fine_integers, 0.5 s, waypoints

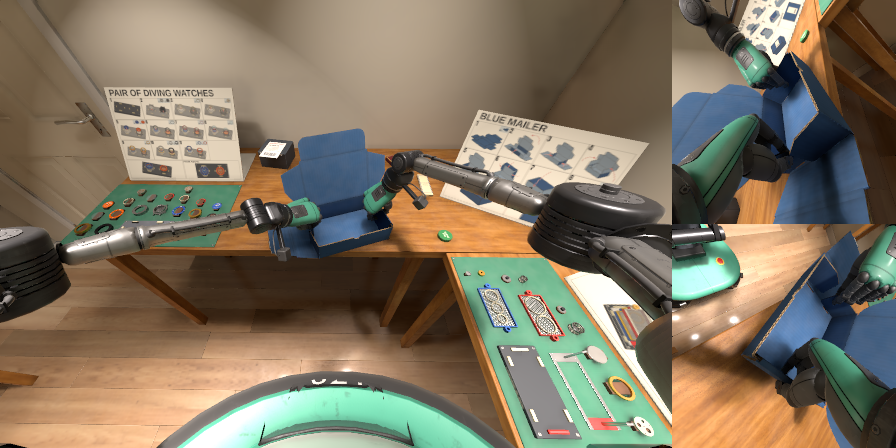R 583 -146 924, 33 -31 -89, -21 90 -39, 0, tips 15 42 123, 15 67 125, 7 45 64, -10 42 57, -22 41 52. L 536 77 926, 42 0 -91, -41 89 -19, 0, tips 15 -42 123, 17 -53 124, 6 -45 63, -10 -43 56, -22 -42 51. Base. Head 0 48. Camera 84 0 1450, 66 0 -75, 0 -100 0
58338,-14577,92422,-3987,27719,-5236,0,1513,4160,12250,1459,6742,12463,658,4456,6368,-1012,4248,5676,-2200,4115,5175,53583,7694,92646,-6261,26445,-1356,0,1526,-4165,12331,1654,-5295,12448,636,-4486,6306,-1006,-4299,5581,-2197,-4175,5054,0,0,0,13,8376

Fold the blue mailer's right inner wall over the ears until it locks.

54482,-14984,92415,-1588,28142,-5623,0,1846,6559,11111,1893,4131,11517,656,4460,6309,-1015,4300,5616,-2185,4166,5125,53574,7723,92485,-6312,26405,-1298,0,2252,-6566,11170,2353,-2404,10750,633,-4488,6297,-1018,-4324,5572,-2121,-4083,5119,-21,-3,0,13,8374
